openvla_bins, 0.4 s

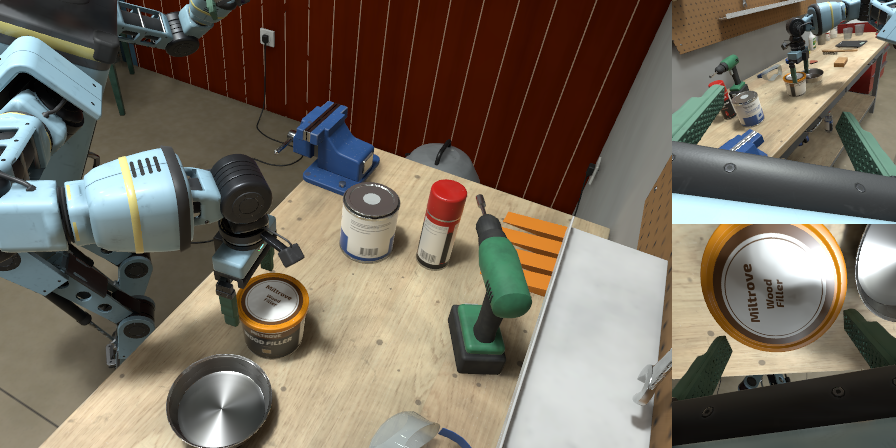R -136 104 854, -5 72 69, -35 64 -69, 110. L -208 -476 1156, 21 72 -67, -92 37 11, 110. Camera 1658, 5 -74 -67

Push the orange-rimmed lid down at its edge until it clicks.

143 123 115 128 128 128 241 128 128 128 128 128 128 255
